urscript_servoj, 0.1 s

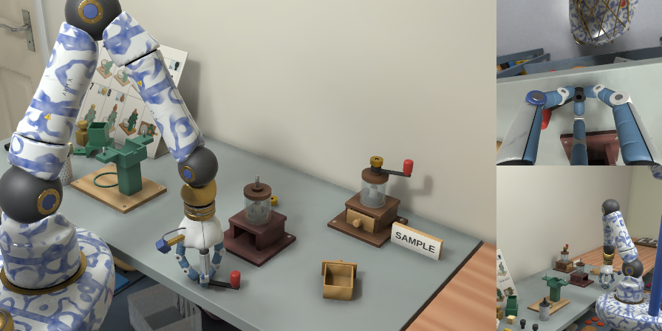R joints 17 25 -48 138 39 30 -131, 208 -263 876, 0 0 -100, 84 55 0, 16, tips 0 -16 146, 14 8 146, -14 8 146. Torso joints 538. Base. Camera -769 -728 1708, 82 31 -47, 35 -94 0
servoj([0.3032, 0.4395, -0.8406, 2.4141, 0.6858, 0.5287, -2.2873])
rq_move(226)
set_thumb([0.000, -0.016, 0.146])
set_index([0.014, 0.008, 0.146])
set_middle([-0.014, 0.008, 0.146])
set_torso([0.538])
set_base([0.000, 0.000, 0.0000])

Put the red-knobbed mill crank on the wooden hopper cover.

servoj([0.2689, 0.4158, -0.8786, 2.4117, 0.6438, 0.5502, -2.2507])
rq_move(253)
set_thumb([0.000, -0.001, 0.138])
set_index([-0.005, -0.002, 0.134])
set_middle([0.005, -0.003, 0.134])
